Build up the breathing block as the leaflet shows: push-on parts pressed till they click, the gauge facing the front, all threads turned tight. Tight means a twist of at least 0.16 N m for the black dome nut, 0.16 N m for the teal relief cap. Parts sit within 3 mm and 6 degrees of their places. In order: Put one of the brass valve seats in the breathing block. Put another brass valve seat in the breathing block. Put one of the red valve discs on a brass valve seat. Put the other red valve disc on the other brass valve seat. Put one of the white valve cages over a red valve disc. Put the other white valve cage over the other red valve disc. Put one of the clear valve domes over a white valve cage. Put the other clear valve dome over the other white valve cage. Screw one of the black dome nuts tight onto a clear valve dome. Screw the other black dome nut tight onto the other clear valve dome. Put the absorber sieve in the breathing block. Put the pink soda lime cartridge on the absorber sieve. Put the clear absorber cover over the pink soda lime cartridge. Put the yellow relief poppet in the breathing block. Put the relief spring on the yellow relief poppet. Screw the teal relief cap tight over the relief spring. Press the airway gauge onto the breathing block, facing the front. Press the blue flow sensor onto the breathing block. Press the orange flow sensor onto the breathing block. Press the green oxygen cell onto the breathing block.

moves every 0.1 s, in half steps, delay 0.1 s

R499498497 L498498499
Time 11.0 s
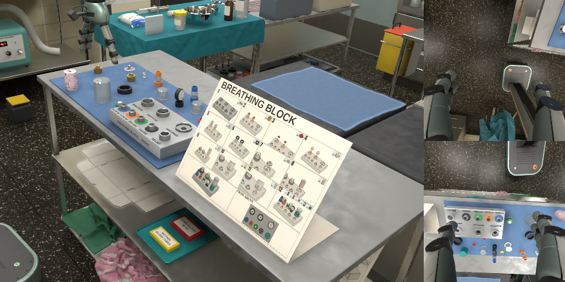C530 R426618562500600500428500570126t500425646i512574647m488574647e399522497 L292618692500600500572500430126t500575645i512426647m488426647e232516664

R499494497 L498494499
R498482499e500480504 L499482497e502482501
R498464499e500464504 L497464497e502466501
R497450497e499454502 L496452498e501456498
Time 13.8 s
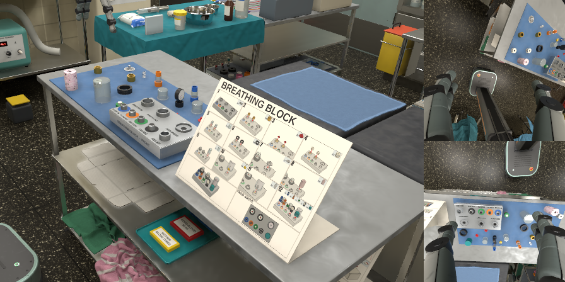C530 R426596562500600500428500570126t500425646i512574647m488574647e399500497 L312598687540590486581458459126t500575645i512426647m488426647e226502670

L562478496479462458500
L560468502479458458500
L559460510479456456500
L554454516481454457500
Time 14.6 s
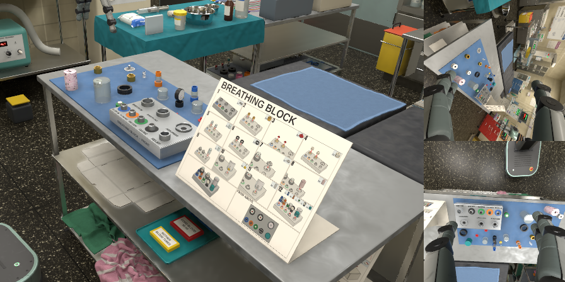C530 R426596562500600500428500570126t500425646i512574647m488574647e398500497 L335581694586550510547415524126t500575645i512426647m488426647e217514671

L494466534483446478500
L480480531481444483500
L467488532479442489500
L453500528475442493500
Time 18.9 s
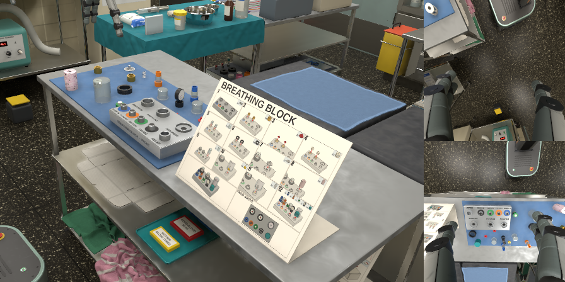C530 R438595545500600499434500575126t500425646i512574647m488574647e408500479 L305620691500600500403500476126t500575645i512426647m488426647e238583665

B518440450
B519436447
B519435447
B519435447
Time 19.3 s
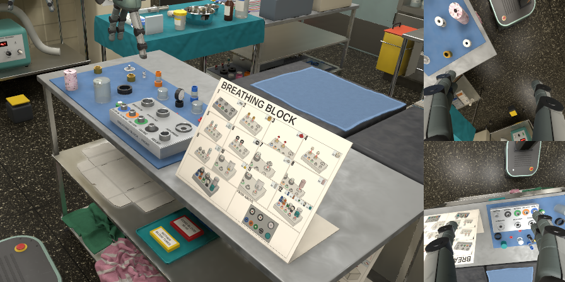C530 R459596509500600500446500584126t500425646i512574647m488574647e419500447 L350620673500600500400500490126t500575645i512426647m488426647e279582658

B518438448
B517442452
B516447456
B514456463
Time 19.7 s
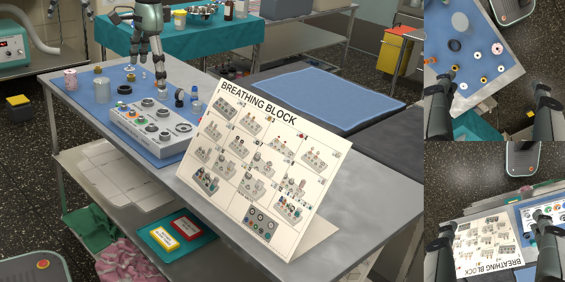C530 R473596474500600500458500591126t500425646i512574647m488574647e424500423 L387620651500600500400500504126t500575645i512426647m488426647e309582648

B512464469
B508475479
B505485487
hold
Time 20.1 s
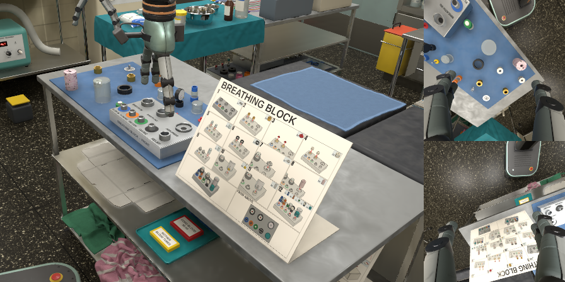C530 R480596448500600500466499594126t500425646i512574647m488574647e426499402 L411619632500600501401499513126t500575645i512426647m488426647e334581637

hold
hold
hold
hold
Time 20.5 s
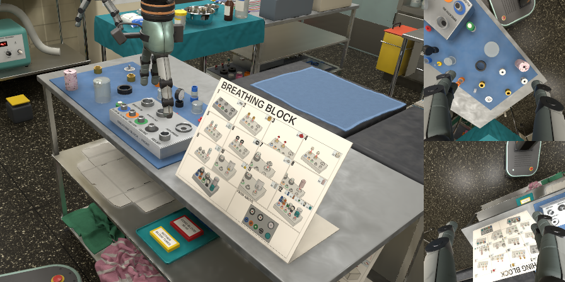C530 R479595448500600500467500594126t500425646i512574647m488574647e426499402 L411620633500600500401500514126t500575645i512426647m488426647e334582637

hold
hold
hold
hold
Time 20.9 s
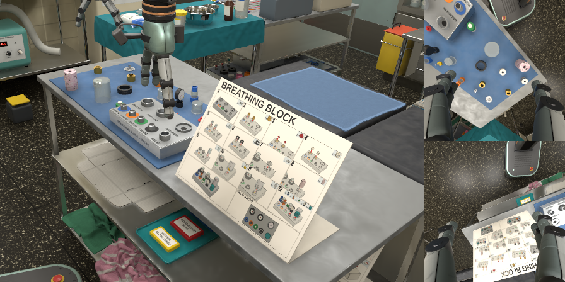C530 R480596447500600500467500594126t500425646i512574647m488574647e427499402 L412620632500600500401500514126t500575645i512426647m488426647e335582637

hold
E512500
E538500
E572500
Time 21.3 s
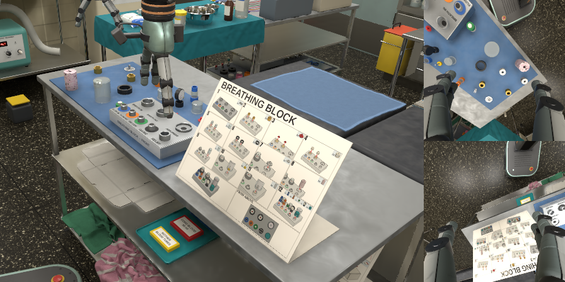C530 R480596448500600500467500594126t500425646i512574647m488574647e427499402 L411620633500600500401500514126t500575645i512426647m488426647e335582637

E600499
E614499
E610499
E587500
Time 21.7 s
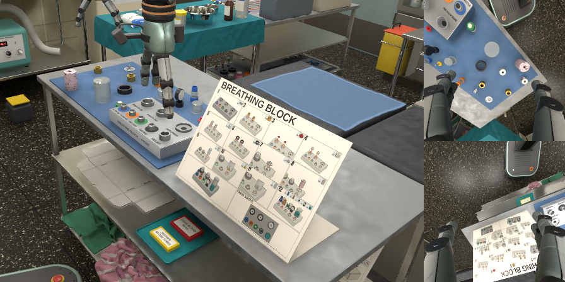C530 R480596448500600500467500594126t500425646i512574647m488574647e427499402 L411620632500600500401500514126t500575645i512426647m488426647e335582637

hold
hold
hold
hold
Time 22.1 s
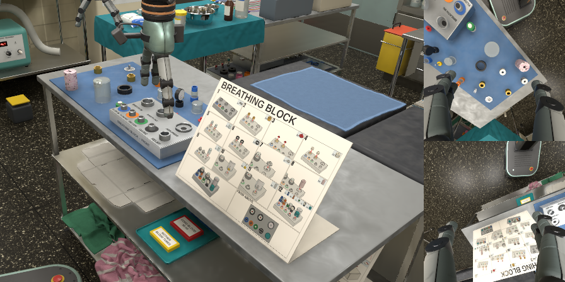C530 R480596448500600500467500594126t500425646i512574647m488574647e427499402 L411620632500600500401500514126t500575645i512426647m488426647e335582637

hold
hold
hold
L497512525t500494500i500506500m500506500
L497530554t500488500i500512500m500512500
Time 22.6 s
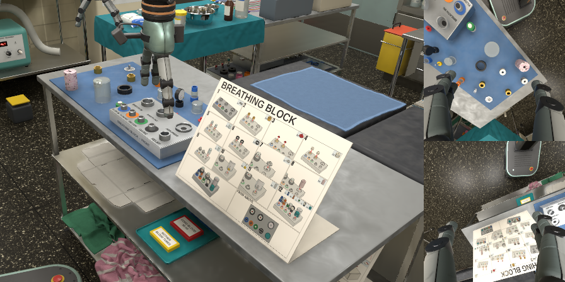C530 R480596447500600500467500594126t500425646i512574647m488574647e427499402 L411621634500600500401500514126t500574646i512428647m488428647e334581637

L495544574t500488500i500512500m500512500
L492550585t500490500i500511500m500511500
L489556590t500493500i500511500m500511500
L486558587t500495500i500511500m500511500
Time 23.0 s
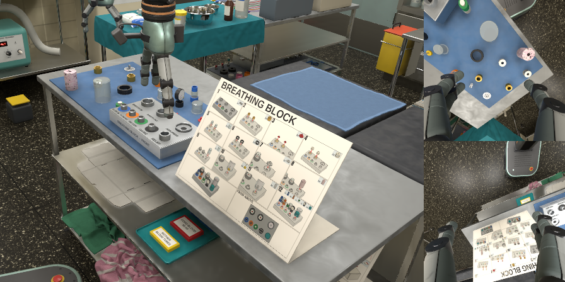C530 R480596448500600500467500594126t500425646i512574647m488574647e427499402 L411630649500600500401500514103t500561646i512441647m488441647e333580637

L481560584t500495500i500511500m500511500
L476564581t500494500i500511500m500511500
L472568576t500492500i500511500m500511500
L468570570t500492500i500511500m500511500
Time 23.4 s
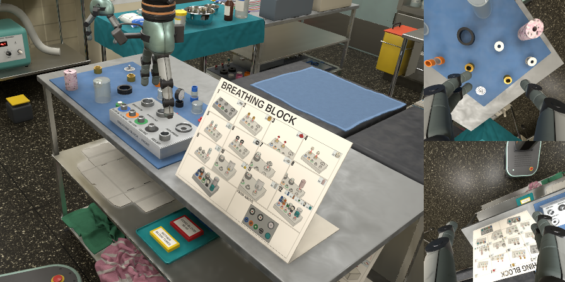C530 R480596448500600500467500594126t500425646i512574647m488574647e427499402 L406645669500600499401500514079t500553646i512456647m488456647e334585635

L461576563t500491500i500511500m500511500
L458580554t500491500i500505500m500505500
L460580540t500491500i500505500m500505500
L466578528t500491500
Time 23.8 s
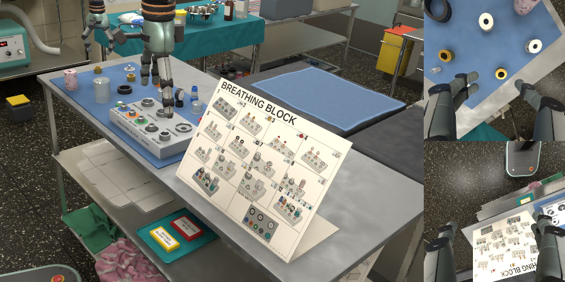C530 R480596448500600500467500594126t500425646i512574647m488574647e427499402 L398663681500600499401500514060t500542646i512465647m488465647e337591632

L477566516t500497499i500505499m500505499
L488548506t500483496i500515497m500515497
L494524501t500497499i500502499m500502499
Lt500499501i500496501m500496501
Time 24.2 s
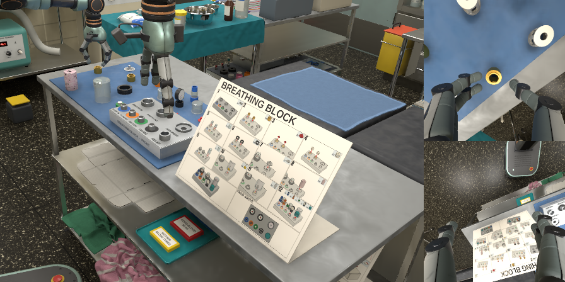C530 R480596448500600500467500594126t500425646i512574647m488574647e427499402 L395674684500600500401500514038t500530644i512475645m488475645e340596629

L498498499
Lt500502501
Lt500496500i500505500m500505500
L501510498t500494500
